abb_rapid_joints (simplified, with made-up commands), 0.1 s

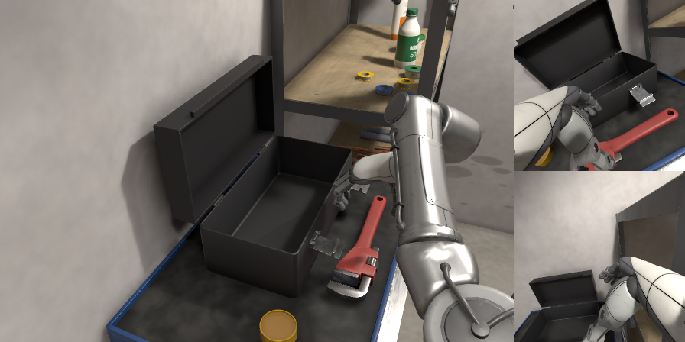R joints 55 74 -7 122 -105 78 -92, 546 -197 1423, 33 66 -68, 94 -31 15, 104, tips 9 -10 133, 25 112 135, 7 113 135, -11 113 131. L joints 54 47 -43 120 -135 90 -109, 557 90 1096, 0 -15 -99, -100 0 0, 85, tips 10 -1 134, 25 -102 136, 6 -101 135, -11 -102 131. Torso joints 853. Camera 457 781 1624, 38 -74 -55, -90 -42 -5
T_ROB_R: MoveAbsJ [55.2,73.8,-6.8,122.3,-104.9,77.6,-92.2], v10, fine, tool0;
T_ROB_R: g_MoveTo 103.7;
T_ROB_R: Set_thumb [8.8,-9.9,133.1];
T_ROB_R: Set_index [24.9,112.2,134.9];
T_ROB_R: Set_middle [6.5,112.7,135.3];
T_ROB_R: Set_ring [-11.4,113.1,131.4];
T_ROB_L: MoveAbsJ [53.6,47.3,-42.9,120.4,-135.4,90.1,-109.4], v10, fine, tool0;
T_ROB_L: g_MoveTo 84.7;
T_ROB_L: Set_thumb [10.4,-0.7,133.8];
T_ROB_L: Set_index [24.8,-101.7,135.5];
T_ROB_L: Set_middle [6.3,-101.5,135.3];
T_ROB_L: Set_ring [-11.3,-102.4,131.2];
Set_torso [852.6];

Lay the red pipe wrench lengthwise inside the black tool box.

T_ROB_R: MoveAbsJ [55.1,73.8,-6.7,122.4,-104.9,77.6,-92.2], v10, fine, tool0;
T_ROB_L: MoveAbsJ [52.5,46.8,-44.5,119.9,-137.4,88.7,-109.7], v150, fine, tool0;
T_ROB_L: g_MoveTo 84.6;
T_ROB_L: Set_thumb [10.1,-0.5,133.7];
T_ROB_L: Set_index [24.7,-101.1,135.4];
T_ROB_L: Set_middle [6.3,-101.6,135.3];
T_ROB_L: Set_ring [-11.3,-102.3,131.3];
